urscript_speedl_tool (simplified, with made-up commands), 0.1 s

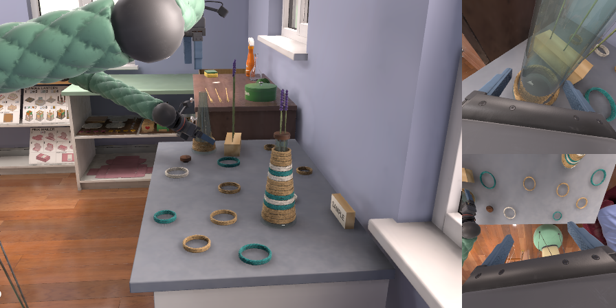R -105 161 1230, 0 100 0, 31 0 -95, 110. L -105 519 1678, 67 57 47, 58 -1 -82, 104. Base. Camera 574, 0 33 94, 100 0 0

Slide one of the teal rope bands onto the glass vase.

right: speedl(in_tool([0.000, 0.000, 0.000, 0.00, 0.00, 0.00]), a=5)
right: rq_move(0)
left: speedl(in_tool([-0.001, -0.001, -0.052, 0.00, 0.00, 0.00]), a=5)
left: rq_move(14)
set_base([0.000, 0.000, 0.00])
